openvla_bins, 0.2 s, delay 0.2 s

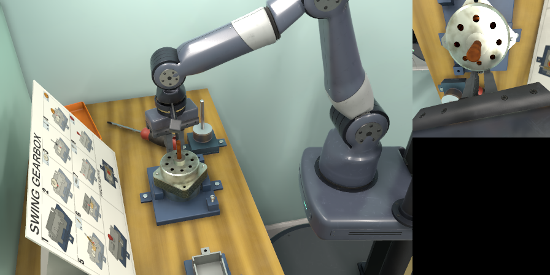R -74 30 1081, 2 77 64, -89 30 -33, 14. Base. Camera 791, -1 -77 -63

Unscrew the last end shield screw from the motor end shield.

129 128 128 129 175 166 15 128 128 128
